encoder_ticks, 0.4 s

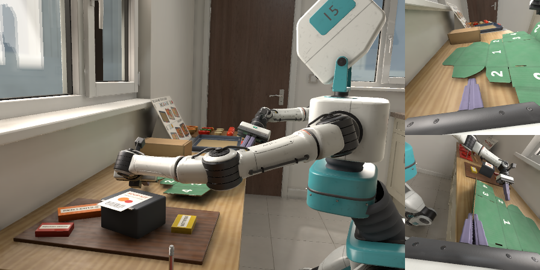R joints 84 65 -87 116 -52 46 -69, 423 -81 866, 7 83 -56, 97 8 24, 3. L joints 70 45 -72 55 -42 60 -80, 657 216 801, 34 -81 -47, -92 -39 0, 0. Torso joints 206. Base. Camera -40 1168 1163, 45 -88 -16, -89 -46 3
3008,2787,1056,3363,1455,2572,1264,3,2843,2563,1225,2672,1565,2732,1139,0,206,0,0,2048

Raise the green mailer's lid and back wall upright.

3075,2780,1114,3355,1481,2645,1341,0,2841,2561,1225,2670,1566,2731,1136,0,208,0,0,2048
